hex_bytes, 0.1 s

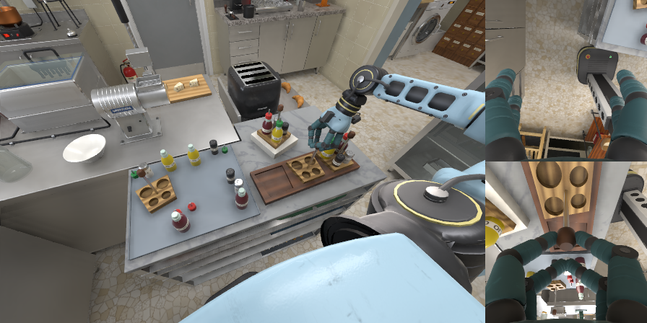R 245 436 411, -32 94 -10, 30 0 -95, 15, tips 18 -15 130, 19 16 130, -19 5 127, -19 -5 126. L -464 257 10, 0 100 0, 87 0 50, 112, tips 19 66 131, 19 -66 131, -19 -66 131, -19 66 131. Base. Head -30 52. Camera 613, 0 79 61, 100 0 0

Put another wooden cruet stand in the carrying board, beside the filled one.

7FD8007FA800800800FCF7FF78C82D80D8C086680087A84780078C840800800800800800800000800800800800800800800800800800800800800800800800800
